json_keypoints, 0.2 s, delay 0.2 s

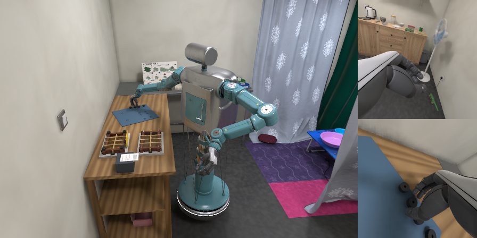R 129 -839 33, 0 0 -100, 8 -100 0, 36, tips 15 21 125, 24 73 125, 6 72 125. L 506 423 221, 78 -25 -57, -31 -95 0, 13, tips 15 -33 124, 21 -61 125, 4 -61 125. Base. Camera 1194 1092 1020, -57 -68 -47, -76 65 -1
{"right": {"points": [129.7, -838.9, 152.8, 127.0, -810.8, 32.8, 131.3, -867.0, 32.8], "thumb": [15.2, 21.0, 124.5], "index": [23.6, 72.5, 125.3], "middle": [6.0, 72.1, 125.2]}, "left": {"points": [411.9, 453.3, 290.0, 500.4, 407.0, 221.5, 510.6, 438.5, 221.4], "thumb": [14.9, -32.9, 123.9], "index": [21.2, -61.1, 125.1], "middle": [4.2, -61.0, 125.1]}, "base": [0.0, 0.0, 0.000]}

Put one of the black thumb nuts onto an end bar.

{"right": {"points": [129.6, -838.7, 144.8, 127.0, -811.5, 24.8, 131.3, -866.3, 24.9], "thumb": [15.3, 23.9, 124.5], "index": [23.6, 69.9, 125.3], "middle": [6.0, 69.6, 125.2]}, "left": {"points": [411.8, 453.4, 290.0, 500.4, 407.2, 221.6, 510.5, 438.5, 221.4], "thumb": [15.0, -32.7, 124.0], "index": [21.2, -60.8, 125.1], "middle": [4.2, -60.4, 125.2]}}
